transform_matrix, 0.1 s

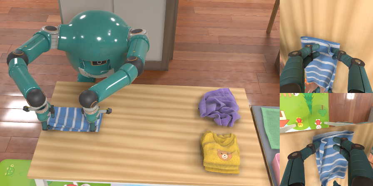R 600 -148 812, -35 -1 -94, -94 0 35, 34, tips 0 -26 145, 12 25 147, -12 25 147. L 600 57 815, -35 1 -94, 94 1 -35, 34, tips 0 26 146, 12 -25 147, -12 -25 146. Base. Camera 1665 271 1993, -73 -1 -68, -3 100 2
right matrix: 0.000 -0.936 -0.352 0.600 -1.000 0.003 -0.006 -0.148 0.007 0.352 -0.936 0.812; gripper: 0.034; thumb: 0.000 -0.026 0.145; index: 0.012 0.025 0.147; middle: -0.012 0.025 0.147
left matrix: -0.006 0.938 -0.346 0.600 1.000 0.009 0.007 0.057 0.009 -0.346 -0.938 0.815; gripper: 0.034; thumb: 0.000 0.026 0.146; index: 0.012 -0.025 0.147; middle: -0.012 -0.025 0.146
base: 0.000 0.000 0.000

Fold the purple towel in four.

right matrix: -0.001 -0.949 -0.315 0.603 -1.000 0.002 -0.004 -0.147 0.004 0.315 -0.949 0.817; gripper: 0.035; thumb: 0.000 -0.027 0.146; index: 0.012 0.026 0.147
left matrix: -0.007 0.952 -0.306 0.602 1.000 0.009 0.006 0.058 0.008 -0.306 -0.952 0.819; gripper: 0.035; thumb: 0.000 0.027 0.146; index: 0.012 -0.025 0.146
